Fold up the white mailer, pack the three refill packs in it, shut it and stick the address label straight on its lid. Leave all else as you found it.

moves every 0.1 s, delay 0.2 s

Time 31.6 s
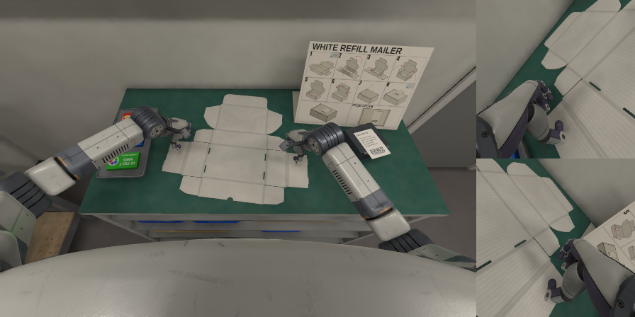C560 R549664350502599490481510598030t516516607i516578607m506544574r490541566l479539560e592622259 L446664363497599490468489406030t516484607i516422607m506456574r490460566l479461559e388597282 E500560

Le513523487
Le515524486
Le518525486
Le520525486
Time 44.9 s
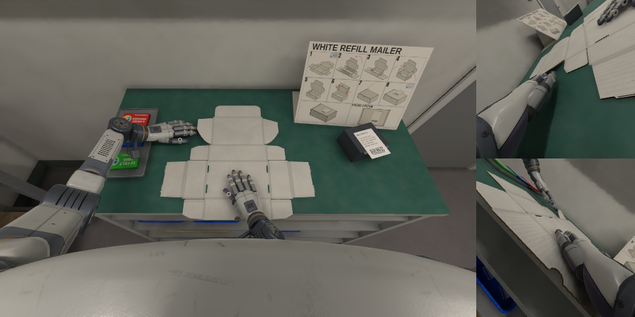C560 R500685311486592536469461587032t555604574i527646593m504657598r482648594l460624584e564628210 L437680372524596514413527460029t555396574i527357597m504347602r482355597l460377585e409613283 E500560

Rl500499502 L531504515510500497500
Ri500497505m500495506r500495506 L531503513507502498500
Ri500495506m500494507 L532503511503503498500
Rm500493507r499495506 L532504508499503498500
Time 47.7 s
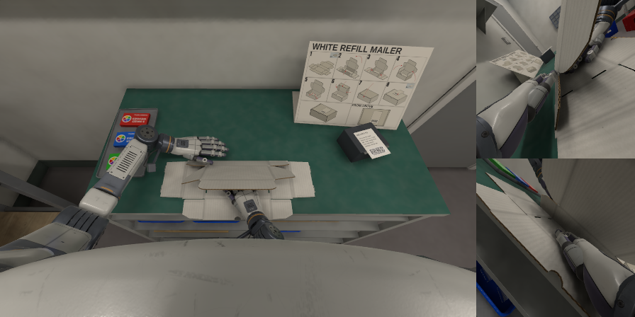C560 R500684312486592537469460586029t556604574i527643597m504654602r482644597l460623585e564628210 L466672349538593502408538494031t560398574i527357597m504347602r482355597l460377585e410619274 E500560

L499503521501497501500t501500500
Ri500496504 L498505515501496501500t498499501
Ri500493507 L498505511500496500500t496498500
Rr500496504 L499506509500497500500t500499498
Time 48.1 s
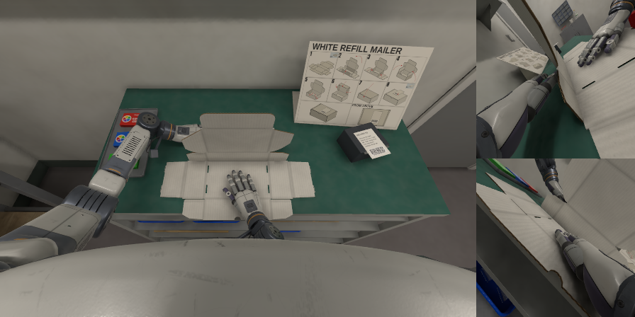C560 R500684312486592537469460586030t556604574i527644597m504653602r482645598l460623585e564628210 L466671361537593503408537491035t565402577i527357597m504347602r482355597l460377585e415615285 E500560

R502503498i500496503r500497504 L490504507500495502500t499498497
R502494497i500496503 L473503504500492505500t496497498
R503484495m500493508r500497503 L458500501499490507500t494496499
R503475492i500499502m500494507 L453498498498489508500e470496484
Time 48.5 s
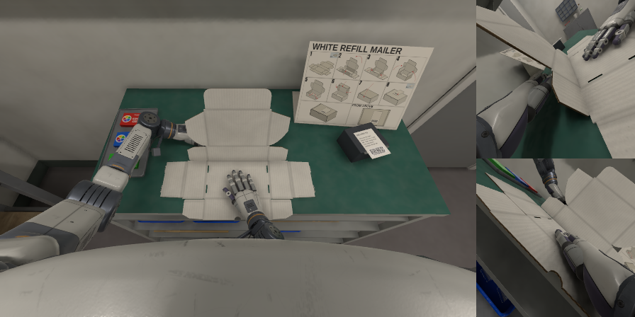C560 R500683311486592537469461587028t556604574i527642598m505652603r483644599l460623585e565628210 L462673364535593506408536485033t562400575i527357597m504347602r482355597l460377585e414615284 E500560

R505467488i500501499m500500501r500503496 L453496496498489508500t497498499
R507462483i500503497m500505494r500504495 L454495494497489508500
R510460479i500503496m500505494e514488479 L457492493497490508500t497499500
R511459478i500503497m500505494r500504496 L461489490497491508500t499500500
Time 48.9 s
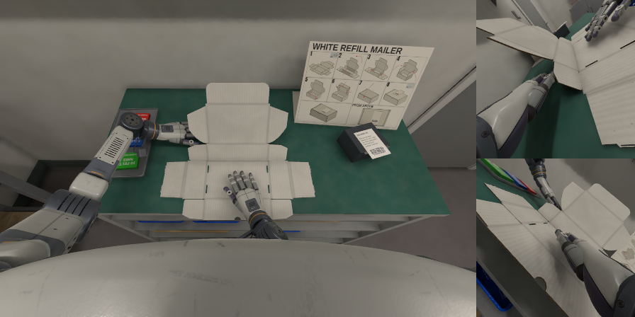C560 R502673307487593534468464588025t556604574i527640600m504647609r483640603l460623585e571626207 L444672364524597508408525471029t556396574i527357597m504347602r482355597l460377585e402613277 E500560

R508468483 L473484482498494507500
R504484491m500502498 L488478472498499507500
Rr500503496 L503471464498503506500t501500500
L511467459498505505500
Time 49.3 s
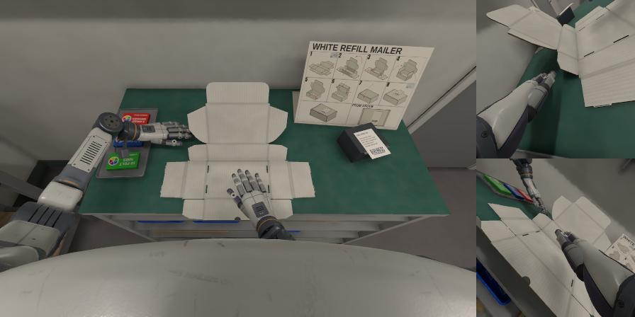C560 R506658300487593534468464588029t556604574i527644596m504653603r483643600l460623585e575622200 L430667358513599506410514460029t555396574i527357597m504347602r482355597l460377585e391610268 E500560

L515465456498506504500
L516465455497507504500
L513473464497506503500t501500500
L507486482
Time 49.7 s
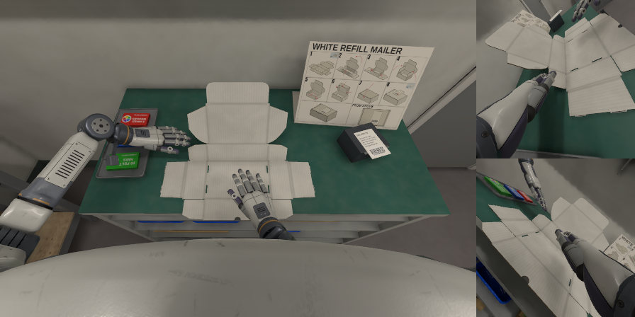C560 R506658299487593534468464588029t556604574i527643597m504653602r483643600l460623585e575622200 L433653341505600503406506466029t556396574i527357597m504347602r482355597l460377585e381605256 E500560

L502497496
L500501501t497499500
L500501500500500500500t496499500
Lt497499500
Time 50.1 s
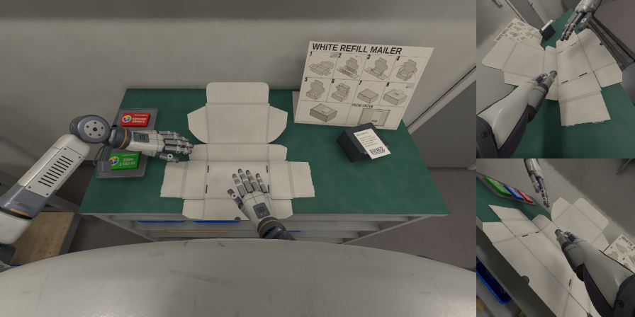C560 R506658300487593534468464588029t556604574i527643597m504653602r483643600l460623585e575622200 L436648334503600501405503470030t557397574i527357597m504347602r482355597l460377585e379603255 E500560

L500500500t501500500
hold
Lt501500500
R500500501 L500501501t501500500
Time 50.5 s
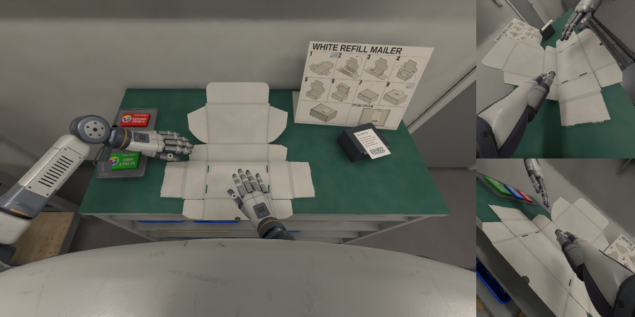C560 R506658300487593534468464588029t556604574i527643597m504653602r483643600l460623585e575622200 L436648334503600501405503470029t555396574i527357597m504347602r482355597l460377585e379603255 E500560

hold
L500500501t499500500
Lt499500500
hold
hold
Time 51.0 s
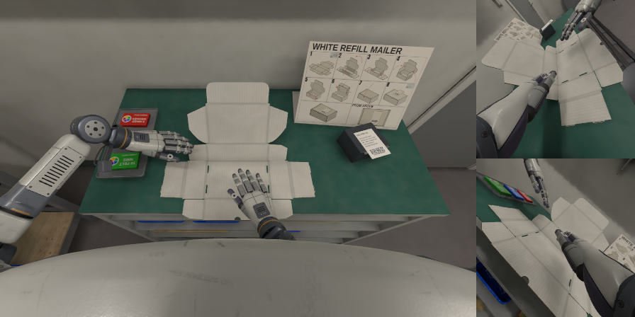C560 R506658300487593534468464588029t556604574i527643597m504653602r483643600l460623585e575622200 L436648334503600501405503470029t555396574i527357597m504347602r482355597l460377585e379603255 E500560

Rt503498501i499498502m500499501r499501498
Rt519481512i496490511m499482514r500495504l500499501
Rt522452530i492478520m499429521r502453521l502479514
Rt500424545i490470522m501398490r505412502l512437514
Rt457409541i492472517m502413461r507409465l518420484
Rt445427523i496482509m503458455r505445445l514440462
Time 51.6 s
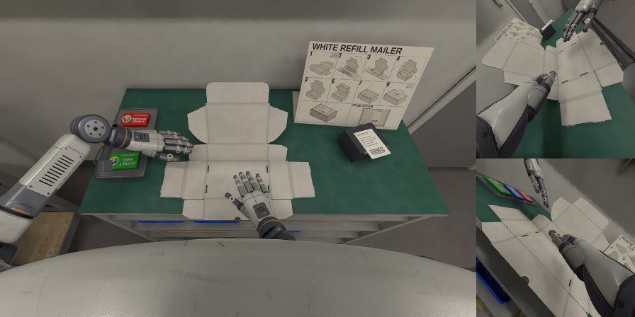C560 R506658300487593534468464588028t576577592i521630611m503609624r484617619l461612595e575622200 L436648335503600501405503470029t555396574i527357597m504347602r482355597l460377585e379603255 E500560

Rt455460506r503483460l510476464
Rt480479497m500498493l505497484
Rt489491497m500500495r500500495l502500494
Rm500500496l501501495 Lt503502501i499501502
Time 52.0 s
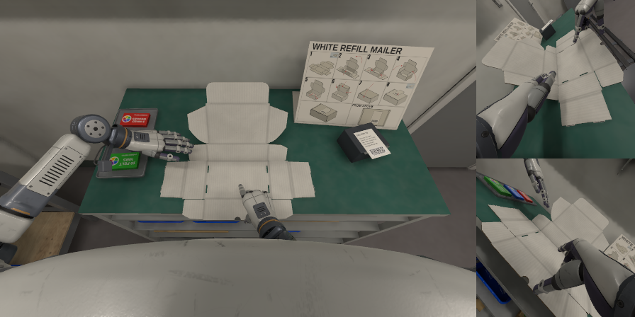C560 R506658300487593534468464588066t523495625i515606623m506544579r490540569l478539565e575622200 L436648335503600501405503470029t555396574i527357597m504347602r482355597l460377585e379603255 E500560

Rl501500498 Lt519519511i498509510m500506506r500502503
Rl500500498 Lt522548530i496518517m500521516r502510510l502503504
Lt501576544i495533523m499529518r503522518l505507508
Lt457591541i496525517m499534515r504526518l509514514
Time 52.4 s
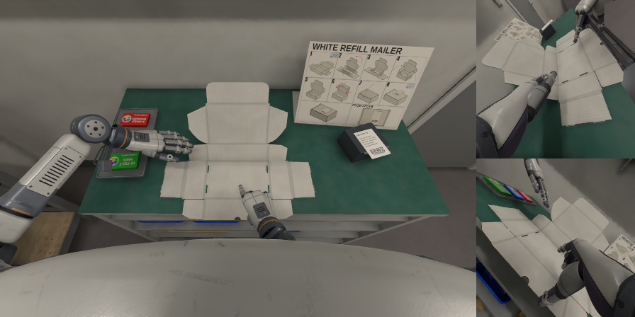C560 R506658300487593534468464588072t515488623i515606624m506544574r490541566l479539560e575622200 L436648334503600501405503470031t560400577i526358599m504348603r482356598l460377585e379603255 E500560

Lt444573523i498517509m500528509r503519512l509515513
Li499509504r502516507
Lt480521497r501512504
Lt493509498l501503502
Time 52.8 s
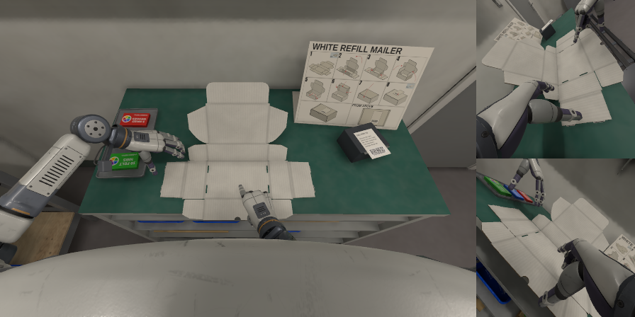C560 R506658300487593534468464588073t515487623i515606624m506544574r490541566l478539559e575622200 L436648334503600501405503470095t531499626i521390622m504389624r487383618l470391599e379603255 E500560

Lt493504499l501501501
hold
hold
hold
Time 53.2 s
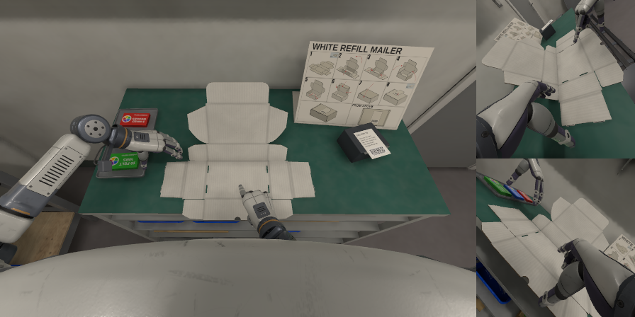C560 R506658300487593534468464588073t515487623i515606624m506544574r490541566l478539559e575622200 L436648334503600501405503470096t517512623i521395624m504393625r487393621l471395602e379603255 E500560

hold
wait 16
R500502498500498500500t500511502i500494502 L517503498502503501500t500490502i500508502m500506500r500507500l500504502
R501505496500497500500t500517501i500488502 L534506495505506502500t500484501i500516501m500512500r500513500l501509505
R501506495500496500500t500517498 L544508493506508502500t500485501m500511500r500512500
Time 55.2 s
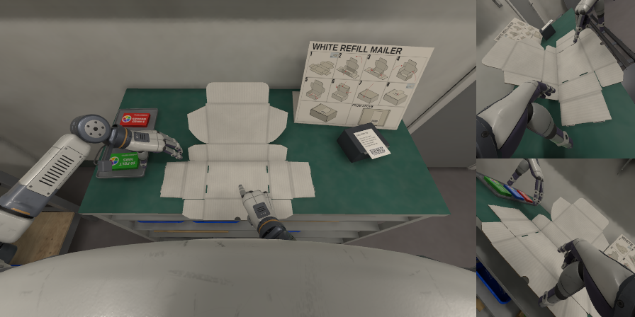C560 R506658300487593534468464588070t515489623i515605624m506544574r490541566l478539559e576622201 L438649334503600502404503471096t515511623i521396625m504394626r487395621l472396603e380604255 E500560

R501506495499496500500t500512492i500488497 L544507493506508503500t500490500i500510500m500511500r500512500
R500506495499495500500t500512484i499490491 L544508494506508503500i500504500m500505500r500506500l500507503
R500506495500496500500t501510486i500488485 L543508494506508502500i500502500m500505500r500505500l500502501
R500506495500496500500t500505491i501490485 L542510495506507502500i500499500m499500500l500504502
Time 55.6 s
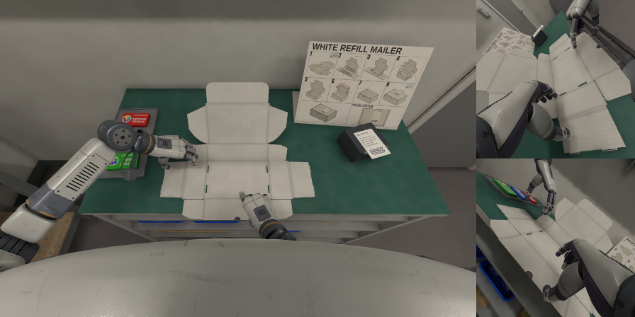C560 R506660298486594532464465586044t515508619i515590624m506544574r490541566l478539559e579621201 L453651332500600509402502480071t515495625i521411626m504407626r487409621l473404607e384608258 E500560

R500506495500496499500t500502496i500496492 L541511496505506503500t500492500i500502500m500501500l500503501
R500506495500495499500t500501500i500500501 L542514498504504503500t500499500i500501500m500503500
R501506495499496500500t500508498i500494500m500500498r500500498l501500499 L541516500503502503500t500493500i500505500
R501506495499496500500t500502500i501497498m500500499r500499500l501500500 L540518501502501503500t500504500i500499500
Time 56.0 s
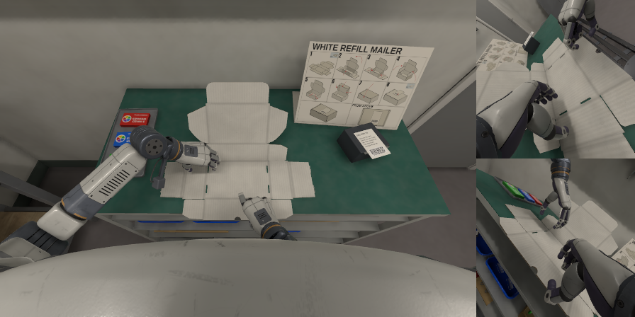C560 R506663295484594531457465583031t516516607i515579610m506544574r490541566l478539559e584620203 L472656331497598517400498490063t515490625i521413626m504410626r487412621l472410609e396616263 E500560

R500506495499496500500t500506499i501492496m500500498r500500498l500501498 L536517501502501503500
Rt500496500i500503498m500500501r500500501l500500501 L524511501
R500501498500499500500r500500501
hold
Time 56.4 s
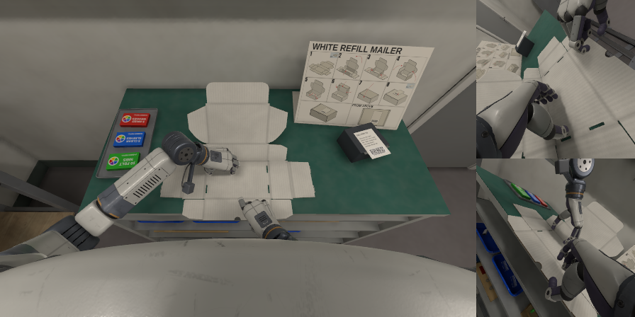C560 R506665293483594530453466582023t516520607i516573608m506544573r490540564l479539558e587620204 L485663331493598520400495492065t515493625i521413626m504412626r487412621l472410609e405620266 E500560

hold
hold
hold
R500509501 L500508500
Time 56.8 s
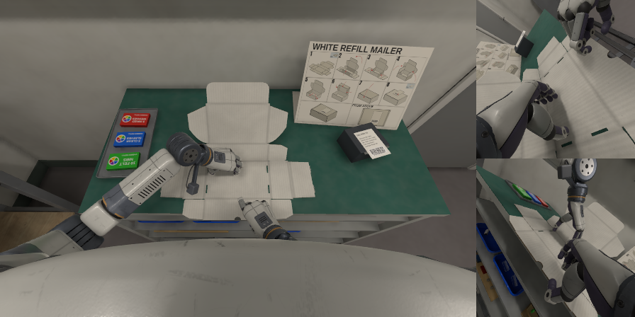C560 R506665293483594530453466581030t516516607i516578607m506544574r490540566l479539560e587620204 L487663331493598520400495492066t515494625i521413626m504412626r487412621l472410609e407621266 E500560

R499517501 L500515500
R499522501 L500516499
R500519503 L500512500
R500512513 L498511500
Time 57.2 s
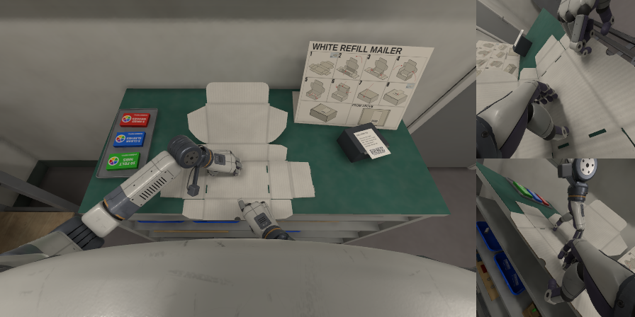C560 R506671294483594530453466581030t516516607i516578607m506544574r490540566l479539560e586620204 L487666331494598520400496492066t515494625i521414625m504412626r487412621l472410609e408622266 E500560

R500504524 Li501498500
R500499521 L498510501499499503500
R501496511499500500500 Li502497501
R501486505495504498500 Li501497501
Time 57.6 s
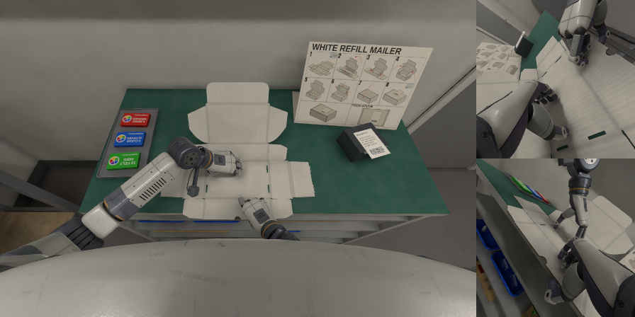C560 R506673300483594530453466581030t516516607i516578607m506544574r490540566l479539560e585623210 L487667332496598521400498492065t515494625i520415625m504412626r487412621l472410609e407622265 E500560

R501477508490508495500 Li501496501
R501475512488511494500e484512517
R502480515488512495500e477513517 Li502495500
R503483517489514496500e470513515
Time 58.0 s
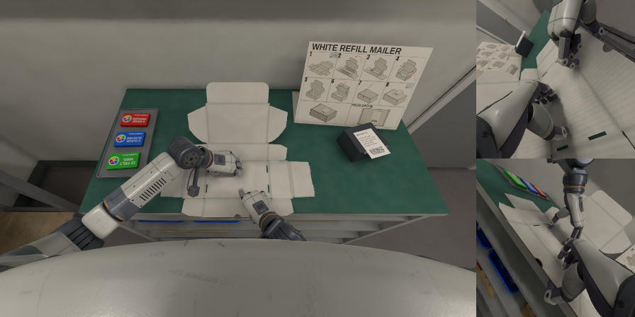C560 R507667303490597521459477588031t516515608i516578607m506544574r490540566l479539560e582626215 L487666332496598521400498491065t515494625i521415625m504412626r487412621l472410609e407622266 E500560

R503485519490515496500t499502499e466513516 Li501494500
R504486524491516497500e470512523
R504487528493516498500t499503498e479510532
R504491534496513499500t499503498e492508542 Li502494501
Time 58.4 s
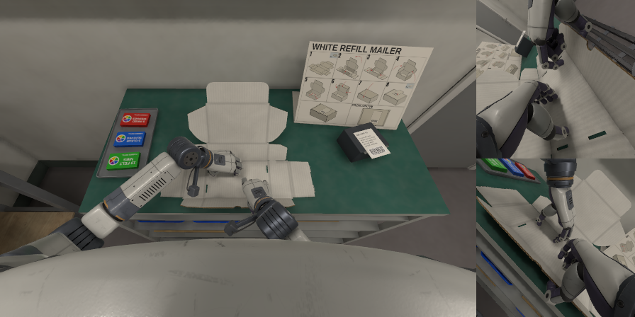C560 R508661309498600508478491597031t516514608i516578607m506544574r490540566l479539560e571630221 L487667332496598521400498491066t515494625i521414625m504412626r487412621l472410609e408622266 E500560

R503497537499509500500e503505548 L499510500
R502504539500505500500e508502547
R502510538t499502499e504500537
R501513529e500499522 Li502493500
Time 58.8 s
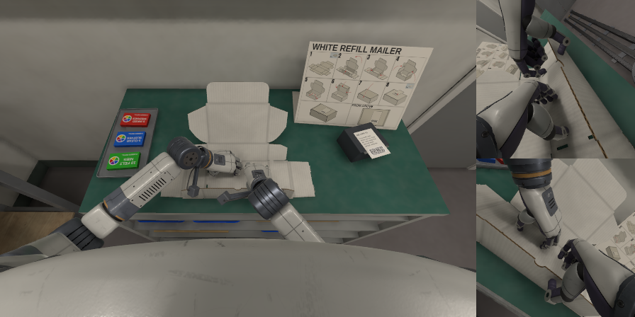C560 R509659321499600506491494599030t516516607i516578607m506544574r490540566l479539560e570633238 L487666332496598521400498491066t515494625i521414626m504412626r487412621l472410609e407622266 E500560

R501513518
R501510509500500500500t499501499
R502507505 Li502493499
R502499495
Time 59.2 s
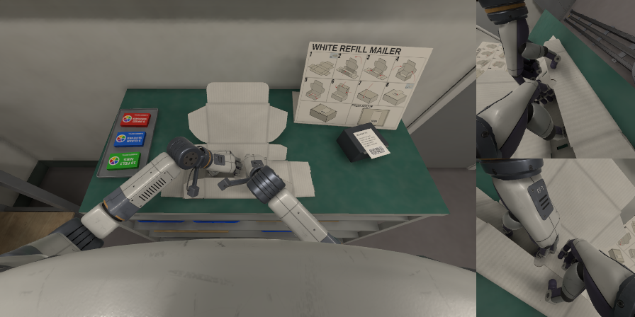C560 R509662328499600505491495599030t515516607i516578607m506544574r490540566l479539560e570632244 L487667333496598521400498491066t515494625i520413626m504412626r487412621l472410609e407622266 E500560

R502491484 Li503493499
R501490472
R501494466e502499469
R503501465t500499500e504497465
